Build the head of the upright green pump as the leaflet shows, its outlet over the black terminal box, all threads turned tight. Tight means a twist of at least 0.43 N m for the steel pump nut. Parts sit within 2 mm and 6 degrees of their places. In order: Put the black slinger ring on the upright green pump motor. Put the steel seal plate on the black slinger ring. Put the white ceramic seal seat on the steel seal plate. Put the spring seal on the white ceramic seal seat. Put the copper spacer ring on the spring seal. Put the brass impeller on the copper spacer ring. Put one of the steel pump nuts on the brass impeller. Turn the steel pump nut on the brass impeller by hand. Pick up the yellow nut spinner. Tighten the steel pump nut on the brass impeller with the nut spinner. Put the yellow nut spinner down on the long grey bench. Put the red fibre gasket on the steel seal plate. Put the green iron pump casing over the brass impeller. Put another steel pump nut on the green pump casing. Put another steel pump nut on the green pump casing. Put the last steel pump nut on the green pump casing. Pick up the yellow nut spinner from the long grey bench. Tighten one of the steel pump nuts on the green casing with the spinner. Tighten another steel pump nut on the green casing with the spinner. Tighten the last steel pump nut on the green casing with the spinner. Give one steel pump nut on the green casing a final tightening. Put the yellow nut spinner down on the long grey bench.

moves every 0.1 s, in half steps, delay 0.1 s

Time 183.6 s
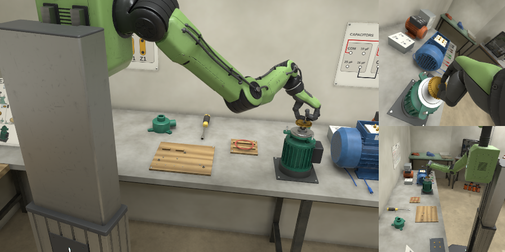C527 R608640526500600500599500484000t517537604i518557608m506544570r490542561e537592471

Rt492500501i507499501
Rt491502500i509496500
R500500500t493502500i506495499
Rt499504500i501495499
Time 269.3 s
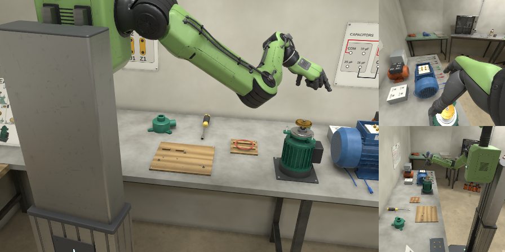C527 R610607536538585537577493436071t515488623i515604624m506544574r490541566e544584468

B500500571
R497500501 B500500577
B500500580
B500500582
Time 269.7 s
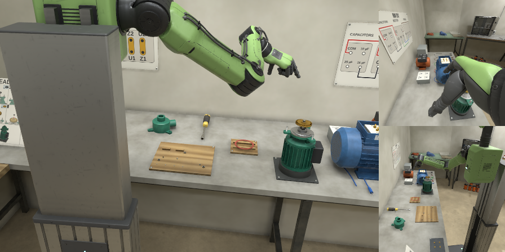C527 R590607571530585543588493453071t515488623i515604624m506544574r490541566e539584490

B500500582
R498498499500500500500 B500500581
B500500579
B500500574
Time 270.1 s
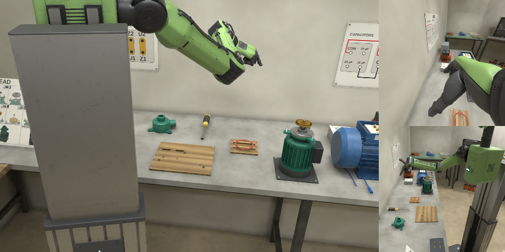C527 R553607609517585550597493478071t515488623i515604624m506544574r490541566e524584521

B500500568
B500500560
B500500552
R503500499 B500500542
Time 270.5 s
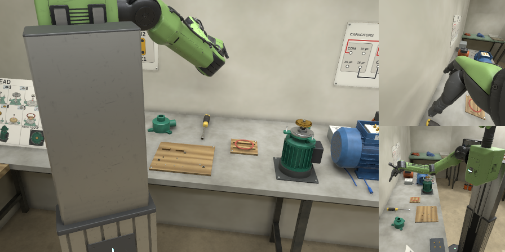C527 R524607628508585552600493495071t515488623i515604624m506544574r490541566e514584534

B500500533
B500500521
R501500498500500500500 B500500510
R503500499
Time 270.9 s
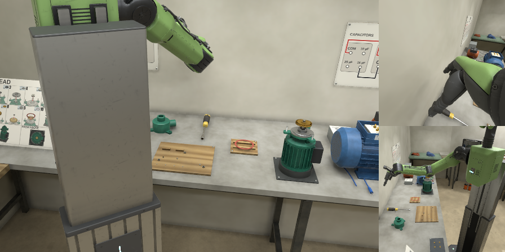C527 R507607636503585552600493505071t515488623i515604624m506544574r490541566e505584542

hold
hold
hold
hold
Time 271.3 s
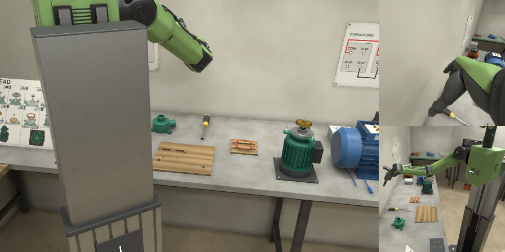C527 R506607637503585552600493506071t515488623i515604624m506544574r490541566e505584542

hold
R500506500
R500514500e500516500
R501526498e500528500
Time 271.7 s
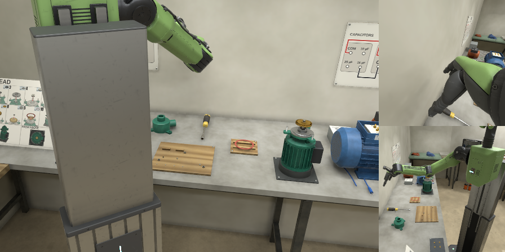C527 R506607637503585552600493506071t515488623i515604624m506544574r490541566e505584542

R500534500e500538500
R500542500e500542500
R500552500e499546497
R498554499e499546497
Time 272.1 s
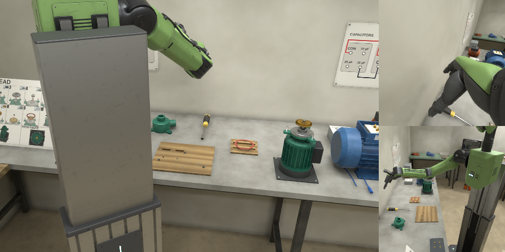C527 R506614637503585552600493506071t515488623i515604624m506544574r490541566e505591542

R498546499e500544500
R498542499e500544500
R500544500e500544500
R500546500e500544500
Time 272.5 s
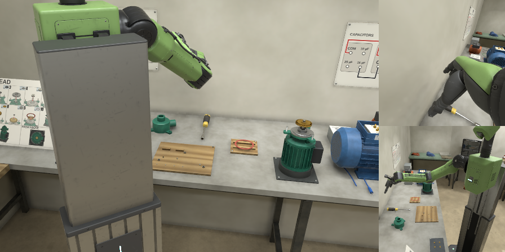C527 R506625636503585552600493506071t515488623i515604624m506544574r490541566e505601541

R500542500e500544500
R499542502e499544502
R499544502e499546502
R498548499e500546500
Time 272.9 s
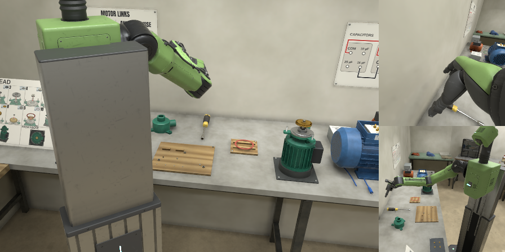C527 R506634637503585552600493506071t515488623i515604624m506544574r490541566e505611541

R498548499e501546498
R498546499e500546500
R500544500e500546500
R500546500e500546500
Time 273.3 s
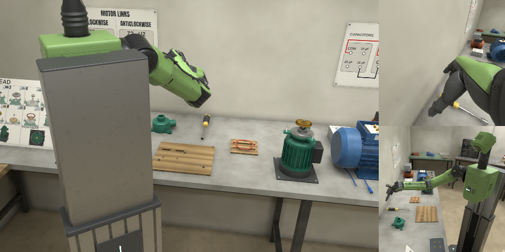C527 R506644637503585552600493506071t515488623i515604624m506544574r490541566e505621541

R500546500e500546500
R500546500e500546500
R498544499e500546500
R498544499e500546500
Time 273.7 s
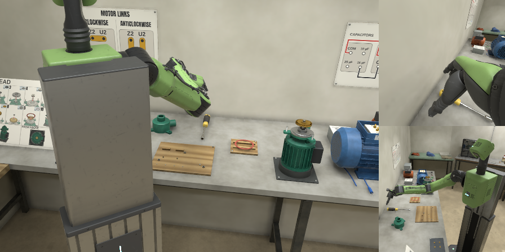C527 R506654637503585552600493506071t515488623i515604624m506544574r490541566e505630541

R500544500e500544500
R500540500e499542502
R500530500e501538503
R498518499e499526502
